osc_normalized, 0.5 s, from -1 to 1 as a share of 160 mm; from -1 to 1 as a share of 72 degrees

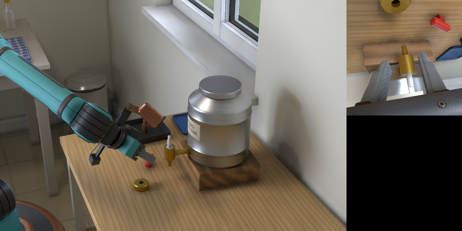R 617 -175 959, 54 45 -71, -64 77 0, 40. Camera 767 -1520 1843, -5 87 -49, 100 5 -1

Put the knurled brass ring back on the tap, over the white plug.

[-0.205, -0.207, -0.266, -0.003, 0.001, 0.096, -0.10]
